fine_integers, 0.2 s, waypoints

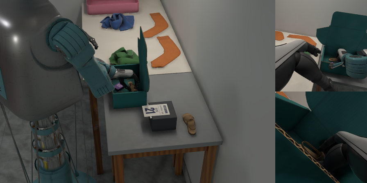R 468 -82 30, 26 -28 -92, 76 -53 38, 17, tips 15 28 124, 22 62 126, 4 58 123. L 360 142 199, -13 -73 -67, -99 17 0, 96, tips 15 12 123, 21 -106 124, 4 -106 125. Base. Camera -546 -1157 1119, 56 57 -60, 72 -70 0
46780,-8197,2990,24598,12531,1567,1706,1454,2798,12387,2165,6244,12608,406,5762,12342,36020,14223,19935,15545,-18453,6844,9600,1519,1200,12309,2119,-10572,12422,411,-10625,12529,0,0,0

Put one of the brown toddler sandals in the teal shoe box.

46684,-8291,2667,24631,12583,1503,1984,1454,2497,12387,2065,6344,12508,406,5862,12342,36059,14230,19948,15547,-18457,6839,9600,1514,1192,12312,2123,-10561,12426,406,-10614,12531,-3,4,0
